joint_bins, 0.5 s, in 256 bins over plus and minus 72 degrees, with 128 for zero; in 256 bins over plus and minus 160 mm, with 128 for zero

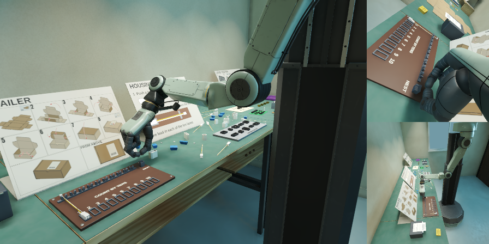R joints 90 16 77 37 -88 -82, 201 -490 822, 0 0 -100, 99 -14 0, 0, tips 22 46 129, 26 65 131, 8 54 76, -14 51 67. Torso joints 737. Base. Camera 701 134 1157, -74 -62 -26, -64 77 -2

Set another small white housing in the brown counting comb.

127 123 132 128 130 128 0 128 128 128 128 128 128 128 128 128 128 128 128 128 128 128 128
